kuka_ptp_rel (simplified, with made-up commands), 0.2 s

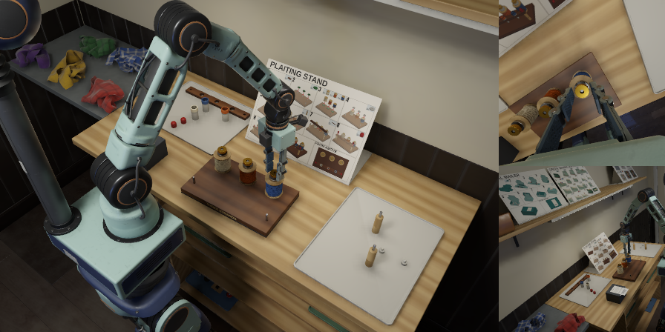R joints 14 29 -4 113 4 38 -6, 454 -137 132, 0 0 -100, -25 -97 0, 38. Torso joints 442. Base. Camera -352 -660 1103, 56 43 -71, 60 -80 -1

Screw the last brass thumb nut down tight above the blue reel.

PTP_REL {A1 5.11, A2 -0.12, A3 6.11, A4 0.14, A5 -4.77, A6 -0.13, A7 -21.26}
